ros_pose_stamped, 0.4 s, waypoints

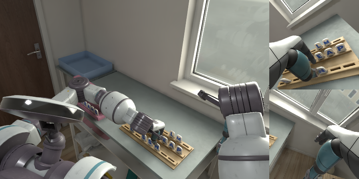R 379 -579 1248, 1 0 -100, 87 -50 1, 119, tips 21 -14 152, 30 130 154, 6 130 155. L 591 -267 916, 10 -1 -100, -98 14 -10, 8, tips 21 -38 153, 23 -78 155, 9 -55 92. Camera -183 -473 1738, 77 34 -53, 41 -91 1
right_pose: {position: {x: 0.3793, y: -0.5791, z: 1.2475}, orientation: {x: 0.865, y: 0.501, z: 0.003, w: 0.002}}
right_gripper: {position: 0.1190}
right_thumb: {thumb_x: 0.0214, thumb_y: -0.0136, thumb_z: 0.1519}
right_index: {index_x: 0.0299, index_y: 0.1296, index_z: 0.1536}
right_middle: {middle_x: 0.0058, middle_y: 0.1303, middle_z: 0.1545}
left_pose: {position: {x: 0.5913, y: -0.2673, z: 0.9157}, orientation: {x: -0.653, y: 0.756, z: -0.037, w: 0.032}}
left_gripper: {position: 0.0078}
left_thumb: {thumb_x: 0.0209, thumb_y: -0.0380, thumb_z: 0.1529}
left_index: {index_x: 0.0235, index_y: -0.0779, index_z: 0.1549}
left_middle: {middle_x: 0.0089, middle_y: -0.0546, middle_z: 0.0925}

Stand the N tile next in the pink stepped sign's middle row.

right_pose: {position: {x: 0.3794, y: -0.5793, z: 1.2475}, orientation: {x: 0.866, y: 0.501, z: 0.003, w: 0.002}}
right_thumb: {thumb_x: 0.0212, thumb_y: -0.0135, thumb_z: 0.1519}
right_index: {index_x: 0.0300, index_y: 0.1295, index_z: 0.1536}
right_middle: {middle_x: 0.0057, middle_y: 0.1302, middle_z: 0.1545}
left_pose: {position: {x: 0.5912, y: -0.2693, z: 0.8921}, orientation: {x: -0.653, y: 0.756, z: -0.038, w: 0.032}}
left_gripper: {position: 0.0051}
left_thumb: {thumb_x: 0.0209, thumb_y: -0.0405, thumb_z: 0.1529}
left_index: {index_x: 0.0235, index_y: -0.0744, index_z: 0.1549}
left_middle: {middle_x: 0.0089, middle_y: -0.0543, middle_z: 0.0923}
